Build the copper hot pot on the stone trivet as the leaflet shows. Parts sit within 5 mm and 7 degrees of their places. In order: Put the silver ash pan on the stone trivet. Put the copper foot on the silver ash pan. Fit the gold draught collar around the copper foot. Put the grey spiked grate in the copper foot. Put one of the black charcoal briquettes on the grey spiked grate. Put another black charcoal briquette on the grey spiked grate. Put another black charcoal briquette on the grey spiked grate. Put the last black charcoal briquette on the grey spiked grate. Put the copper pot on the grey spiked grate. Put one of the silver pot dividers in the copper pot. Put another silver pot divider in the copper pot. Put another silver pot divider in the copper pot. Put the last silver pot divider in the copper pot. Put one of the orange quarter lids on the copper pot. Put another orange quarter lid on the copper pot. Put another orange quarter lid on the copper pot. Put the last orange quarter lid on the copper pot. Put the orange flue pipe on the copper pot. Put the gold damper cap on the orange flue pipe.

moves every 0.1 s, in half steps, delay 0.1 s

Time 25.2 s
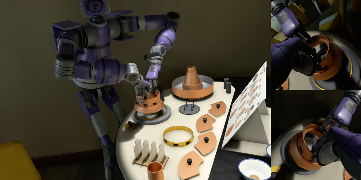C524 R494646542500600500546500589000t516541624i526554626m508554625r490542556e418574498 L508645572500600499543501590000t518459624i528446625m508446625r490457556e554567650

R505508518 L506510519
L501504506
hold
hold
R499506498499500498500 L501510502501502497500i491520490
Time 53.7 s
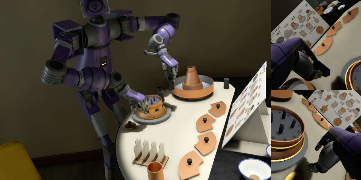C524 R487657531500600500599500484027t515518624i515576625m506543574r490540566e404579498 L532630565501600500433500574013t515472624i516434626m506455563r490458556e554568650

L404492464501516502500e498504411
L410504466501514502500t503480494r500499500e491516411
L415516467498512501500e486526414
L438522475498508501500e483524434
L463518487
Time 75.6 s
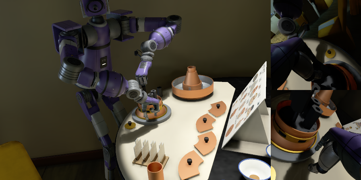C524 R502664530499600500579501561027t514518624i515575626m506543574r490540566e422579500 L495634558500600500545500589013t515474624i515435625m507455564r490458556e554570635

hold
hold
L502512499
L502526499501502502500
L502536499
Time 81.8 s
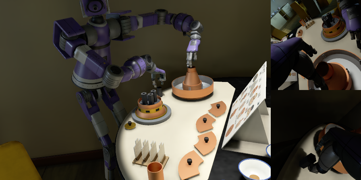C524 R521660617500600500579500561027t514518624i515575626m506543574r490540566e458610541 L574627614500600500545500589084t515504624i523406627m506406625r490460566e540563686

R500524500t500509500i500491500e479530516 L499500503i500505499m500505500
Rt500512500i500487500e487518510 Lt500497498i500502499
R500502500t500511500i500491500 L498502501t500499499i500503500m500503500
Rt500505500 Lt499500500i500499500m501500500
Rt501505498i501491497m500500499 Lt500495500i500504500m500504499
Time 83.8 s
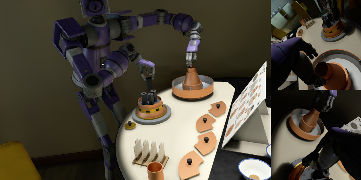C524 R504631579501600500598499517013t515526624i515564625m506544564r490542557e435607518 L574628615500600500544500590065t515493625i523413625m506413625r490460566e539563687

R480516449500514500500
R487520468498506501500
R494514485
hold
R500500500
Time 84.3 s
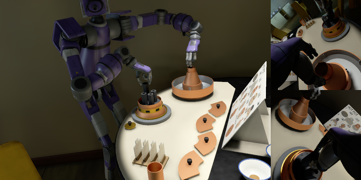C524 R499633567500600500600500506014t515526624i515564625m506545563r490543556e424607514 L574628615500600500544500590065t515493625i523413625m506413625r490460566e539563687

R500500500
R500502500
R503512501498500501500
R505526502497500502500
R503536501
R500540500
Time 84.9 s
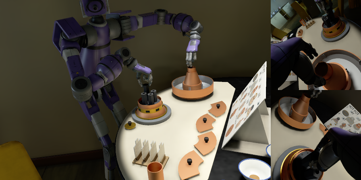C524 R500637567499600499600501506014t515526624i515564625m506545563r490543556e424609515 L574628615500600500544500590065t515493625i523413625m506413625r490460566e539563687

R500534500e488508502
R500526500t501516496i503486496
R500514500t500505499i501495499
R501506502t500499500i500501500
R500502500t500499500i499501500
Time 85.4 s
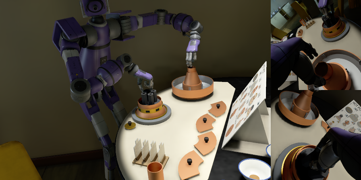C524 R500644567499600499600501506015t515525624i516565625m506545563r490543556e422611516 L574628615500600500544500590065t515493625i523413625m506413625r490460566e539563687

Rt500498500i499502500
Rt500498500i500502500
Rt500496500i500504500
Ri500504500m500500501r500500501
R500498500t500499500i500504500m500499505r500499505
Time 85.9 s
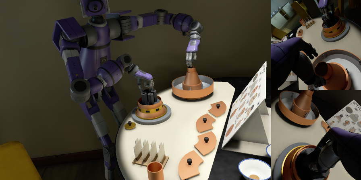C524 R500645567499600499600501506022t515521624i515570625m506545563r490543556e422611516 L574628615500600500544500590065t515493625i523413625m506413625r490460566e539563687

R500484500i500502500m500499506
R501468497m500499505r500499505
R501454486m500500505r500499504
R499450466500502500500m500500502r500499504
R499460436500506500500m500500502r500499503
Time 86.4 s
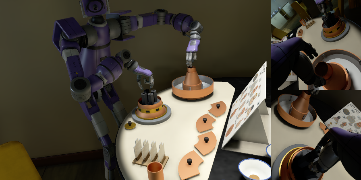C524 R500635564499600499600501506022t515521624i515572626m506544571r490541563e423607513 L574628615500600500544500590065t515493625i523413625m506413625r490460566e539563687

R497476412502510499500m500500502r500499502
R497492401501514497500
R498502398499514498500m500500502r500500501e443470477
R498508395499516498500m500500502e445472480
R499512397501516497500
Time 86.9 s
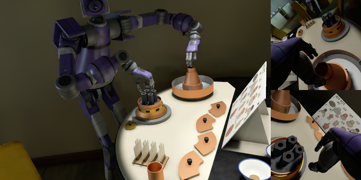C524 R499633537500600499600499493022t515521624i515572626m506543573r490540566e409599506 L574628615500600500544500590065t515493625i523413625m506413625r490460566e539562687

R497516396501516497500
R498514398498516497500
R499514400498518497500
R498516398501518497500
R497514401501516497500
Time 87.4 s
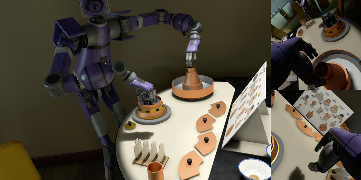C524 R499637512503600499598497479022t515521624i515572626m506543574r490540566e401596504 L574628615500600500544500590065t515493625i523413625m506413625r490460566e539562687

R497514396499518498500
R498514395498518497500
R498516398498516497500
R498516398499516498500
R499516400499514498500e518492495
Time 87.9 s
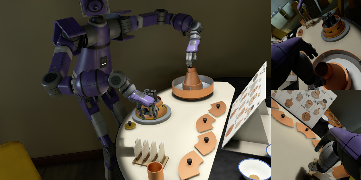C524 R498641483505600499593495464022t515521624i515572626m506543574r490540566e399594504 L574628615500600500544500590065t515493625i523413625m506413625r490460566e539562687

R499520404496512497500e522492494
R499524413497510499500
R500522436499508498500
R500516459
R498508480
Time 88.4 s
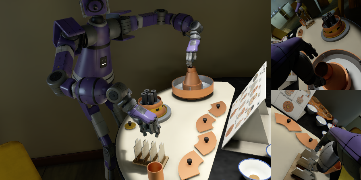C524 R498647461506600498589494455022t515521624i515572626m506543574r490540566e406593503 L574628615500600500544500590065t515493625i523413625m506413625r490460566e539562687

hold
hold
hold
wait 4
Rt500499500i500502500m500500501
Rt500492502i501510502m499501510
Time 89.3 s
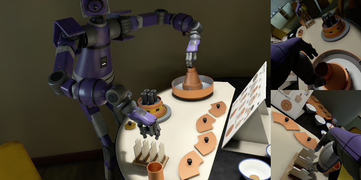C524 R498647459506600497589493455022t515521624i515572626m506543574r490540566e407594503 L574628615500600500544500590065t515493625i523413625m506413625r490460566e539562687

Rt500481502i503521502m498514535
Rt500472499i507527499m499537547
Rt501475497i505520497m499558539
Ri506512497m502545517
Rm502529503
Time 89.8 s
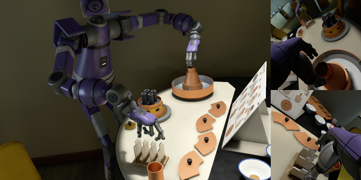C524 R498647459506600497589493455092t515490624i521600626m505594626r490540566e407594503 L574628615500600500544500590065t515493625i523413625m506413625r490460566e539562687

Rm501512499
hold
hold
Rt500507501i500497501m500496500 L500508500
Rt500513501i500491501m500490500 L501520502
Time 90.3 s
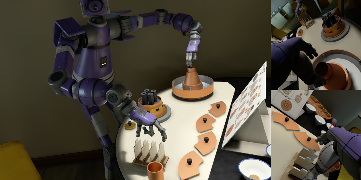C524 R498647459506600497589493455096t515488623i524605624m506606625r490540566e407594503 L574628615500600500544500590065t515493625i523413625m506413625r490460566e539562687

R501500502t500515501i500488501m500488500 L499532503502500499500
Rt500513500i500489500m500488500 L500538500
Rt499512500i500490499m500488500 L500536500
Rt499514500i500490500m500488500 L500526500t500498500i500502500m500503500
R502498499t500516500i500489500m500488500 L500514500t500492500i500508500m500508500
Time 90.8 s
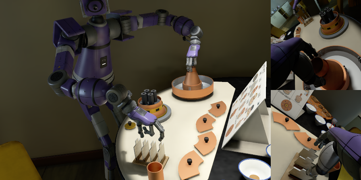C524 R498647460506600497589493455064t515509624i524588625m506588625r490540566e407594503 L574636615500600501544499590065t515493625i523413625m506413625r490460566e541564685

Rt500512500i500488500m500488500 L500506500t500488500i500512500m500512500
Rt500510500i500488500m500488500 L500502500t500489500i500512500m500512500
R500500500499500503500t500508500i500488500m500488500 Lt500490500i500512500m500512500
Rt500509500i500488500m500488500 Lt500498500i500501500m500501500
R501500502500500500500t500501500i500498500m500499500 Lt501488498i499506499m500506498r500500499
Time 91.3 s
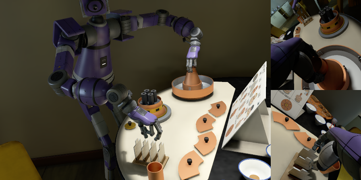C524 R498647459505600497589494455025t515527625i524568626m506568625r490540566e407593503 L574638614500600501544499590045t515484625i524424626m506424626r490460566e541564684

Rt501514496i499493498m500494498r500500498 Lt502473493i499512497m500512495r500500497
Rt500503500i500495500m500496500r500500501 Lt503464488i498519495m499518493
Rt501508498i499494499m500494499r500500499 Lr500500497
Rt502516494i499490497m500491497r500500498 L500498500t502464488i498521495m499521493r500500497
Rt500497501i500501500m500501500r500500501 L500490500
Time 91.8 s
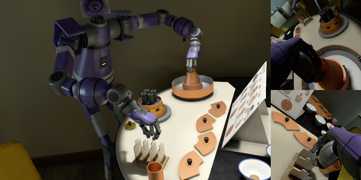C524 R498647460505600497589494455006t516539622i523560624m506560624r490540565e407593503 L574638615500600501544499590042t516481624i524425625m506424625r490460562e541564685

Rt500505498i500497499m500497499r500500499 L500478500r500500497
Rt499489504i501504502m500503502r500500502 L499458498
Rt500501500i500500501m500499500r500500501 L497440495t503463487r500499497
Rt501508497i499496499m500495498r500500498 L491430492
Rt500495501i500501500m500502501r500500501 L484420488
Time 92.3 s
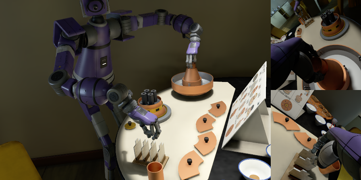C524 R499647460505600497589494455004t516540622i523559625m506558624r490540565e407593503 L573628614500600501544499590042t515482624i524425625m506425625r490459557e539563687

Ri501502501r500500501 L479418482r500499499
Rt499490503 L471424477
L458428471
L450426464r499499499
L444430458
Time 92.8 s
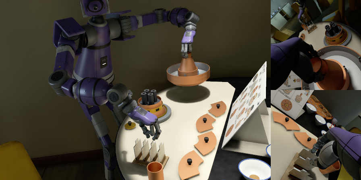C524 R499647460505600497589494455014t515532624i524561626m506561625r490540566e407593503 L565610609501600501544499590042t515482624i524425625m506425625r490458557e538561689

L439432452
L435440449
L432452449
L429468448498500501500
L427478447e519484473
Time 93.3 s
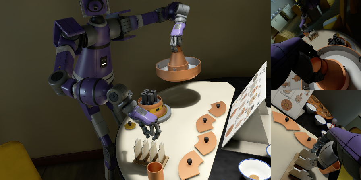C524 R499647460505600497589494455014t515532624i524561626m506562625r490540566e407593503 L546596594501600501544499590042t515482624i524425625m506425625r489457556e541559684

L423486445e523480467
L424490442e524482457
L422496443e526484449
L420492439e527478439
L421494441e526480432
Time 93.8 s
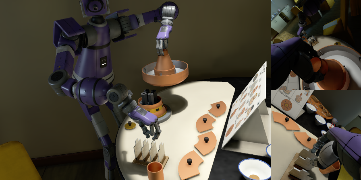C524 R499647460505600497589494455014t515532624i524561626m506562625r490540566e407593503 L527595579501600501544499590042t515482624i524425625m506425625r489457556e547555674

L423494445e522476425
L432492449e517476424
L440494455e512478431
L450494464e508480445
L461494471e504484454
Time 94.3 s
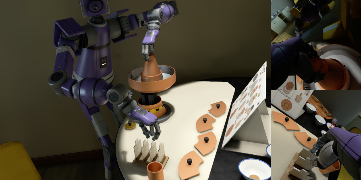C524 R498647459505600497589494455014t515532624i524561626m506562625r490540566e407593503 L507595564501600501544499590042t515482624i524425625m506425625r489457556e553548651

L473502481e502492467
L481508487
L490510494
L496506497
L497500499
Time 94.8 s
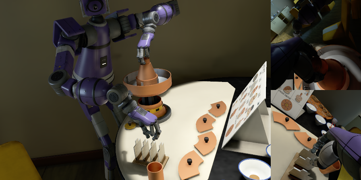C524 R498647460505600497589494455014t515532624i524561626m506562625r490540566e407593503 L502598561500600500544500590042t515482624i524425625m506425625r489457556e553547645

hold
hold
hold
L500504500
L500518500500498500500
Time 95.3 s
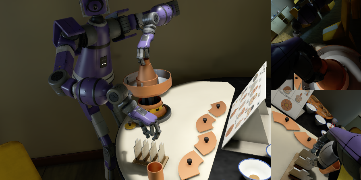C524 R498647460505600497589494455014t515532624i524561626m506562625r490540566e407593503 L502599561500600500544500590042t515482624i524425625m506425625r489457556e553548645

L498526501
L498528501498498501500
L500532500
L500532500
L498532501e501514493
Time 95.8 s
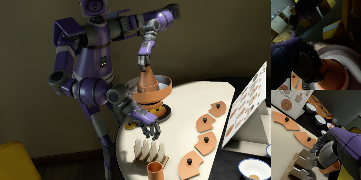C524 R498647460505600497589494455014t515532624i524561626m506562625r490540566e407593503 L502610561500600500543500590042t515482624i524425625m506425625r489457556e554554644

L498528501e501510497
L498522501e500508496
L500510500e499504498
L498506501e500504496
L500504500t502471492i498515496m500515495e500500500
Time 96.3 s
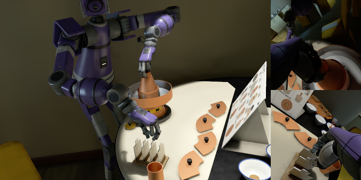C524 R499647460505600497589494455014t515532624i524561626m506562625r490540566e407593503 L502616561500600500543500590042t515482624i524425625m506425625r489457556e554556643

Lt500490499i499505499m500505499
Lt500501500i500499500m500499500
Lt500501500i500499500m500499500
Lt500501500i500498500m500498500
Lt500502500i500498500m500498500
Lt500506500i500495500m500495500r500501502
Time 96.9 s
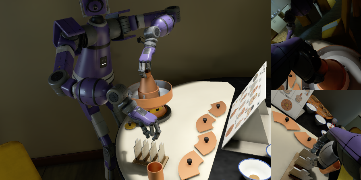C524 R498647460505600497589494455014t515532624i524561626m506562625r490540566e407593503 L502616561500600500543500590047t515484625i524423625m506422626r489457556e554556644

L500502500t500510500i500490500m500490500r500501505
Lt500507500i500493500m500493500r501503506
Lt500503500m500497500r501502506
Lr501501505
Lt500499500r500500504
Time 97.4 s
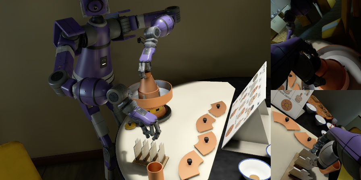C524 R498647460505600497589494455014t515532624i524561626m506562625r490540566e407593503 L502617561500600500543500590064t515493625i524414625m506414626r490460562e554556643

hold
Lm501500500
hold
hold
L500496500
L500484500
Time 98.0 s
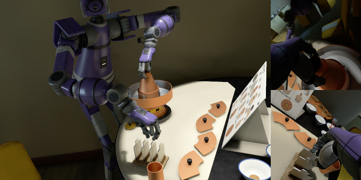C524 R498647460505600497589494455014t515532624i524561626m506562625r490540566e407593503 L502616561500600500543500590063t515492625i524414625m507414626r490460566e554556643

L502468499
L508450498
L518440495502496499500t500498500i500503500m500503500
L539452487500486500500t500492500i500508500m500509500
L558474481500476500500t500489500i500512500m500512500
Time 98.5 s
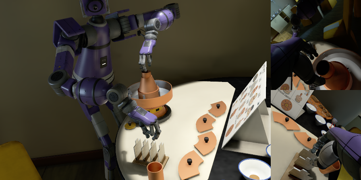C524 R498647460505600497589494455014t515532624i524561626m506562625r490540566e407593503 L506604559500600500539500592057t515490625i524417625m507417626r490460566e554551646

L569500480500470500500t500489500i500512500m500513500e499496514
L571518479500468500500t500490500i500505500m500506500
L566528479500466500500t500497500i500506500m500505500
L564534480500466500500t500497500
L564534480499466498500t500497499i499503499m500504499
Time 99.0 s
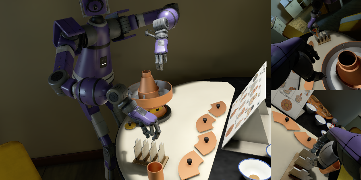C524 R498647460505600497589494455014t515532624i524561626m506562625r490540566e407593503 L525609554499600500509500600033t515478625i524430626m507430626r490460566e554553648

L563534481499466498500t501488498i499506499m499507498r500500498
L563536481499466498500t500498500i500501500m500501500r500500501
L563534481499466498500i500499500m500498500r500500501e502510487
L564534480500466500500e502508483
L566534479500468500500i500498500m500498500
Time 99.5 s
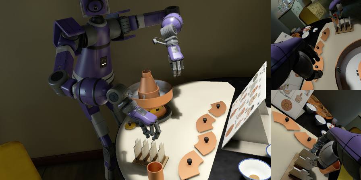C524 R498647460505600497589494455014t515532624i524561626m506562625r490540566e407593503 L543618548499600500476500597027t515474624i523432625m506432625r490460566e554557644

L568538478499468498500
L566536479499472498500
L550526483500482500500
L534518490500490500500
L516508496
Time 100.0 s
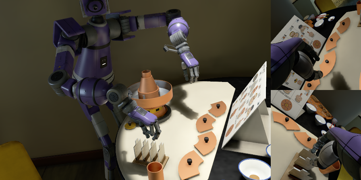C524 R498647460505600497589494455014t515532624i524561626m506562625r490540566e407593503 L557626543499600500457500590029t515475624i524431625m506431625r490460566e554561639

L503502498499498498500
hold
hold
R501516497
R501530497
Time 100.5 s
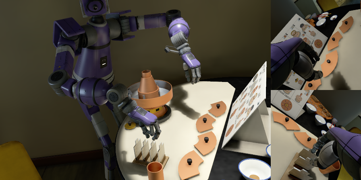C524 R498648459505600497589494455014t515532624i524561626m506562625r490540566e408594503 L558627543500600500455500589029t515475624i524431625m506431625r490460566e554561638

R500534500
R500530500t500503500i500496500m500498500
R500522500t500505500i500494500m500495500
R500510500i500494500
R500502500t500504500i500493499m500495500
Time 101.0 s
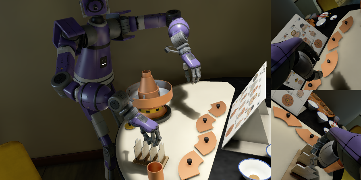C524 R499655459505600497589494455006t515536624i524556626m506558625r490540566e409597505 L558627543500600500455500589029t515475624i524431625m506431625r490460566e554561638

Rt500504500i500494499m500495500
Rt500504500m500495500
Rt499500500i499499500m500497500
Rt500504498i498498499m500499499r500500499
R500498500t501509497i498496498m500498498r500500497
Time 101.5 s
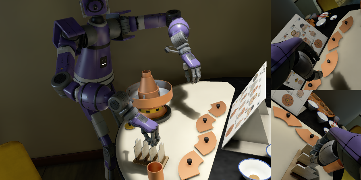C524 R498655459505600497589494455001t515537625i524553626m506553626r490540566e409597505 L558627543500600500455500589029t515475624i524431625m506431625r490460566e554561638

R500484500t501512496i498494498m500497498
R500464500m500497498r500500497
R498446505i499493498m500496498r500500497
R498430513
R495414524r500500497
